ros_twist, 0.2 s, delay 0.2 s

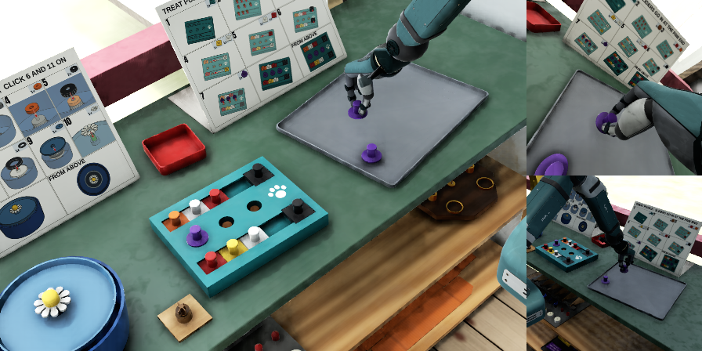R 647 13 896, 1 7 -100, 100 -10 0, 6, tips 15 31 125, 15 60 126, 6 44 68. Camera -222 764 1785, 63 -36 -68, -57 -82 -9

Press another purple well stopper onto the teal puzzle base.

twist: {linear: {x: -0.042, y: 0.228, z: -0.001}, angular: {x: 0.02, y: 0.03, z: 0.37}}
gripper: {position: 0.000}
thumb: {thumb_x: 0.000, thumb_y: 0.000, thumb_z: 0.000}
index: {index_x: 0.000, index_y: 0.000, index_z: 0.000}
middle: {middle_x: 0.000, middle_y: 0.000, middle_z: 0.000}
